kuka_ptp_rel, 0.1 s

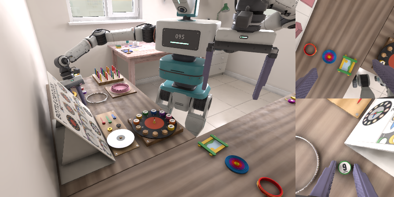R joints 82 63 -100 65 -65 72 -92, 496 -438 17, 2 34 -94, 100 -6 0, 40. L joints 127 40 -114 73 -64 100 -146, 520 300 316, 0 0 -100, 9 -100 0, 128. Torso joints 308. Base. Camera 1030 315 537, -76 -43 -49, -50 87 1

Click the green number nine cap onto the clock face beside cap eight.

R: GRIP(17.9)
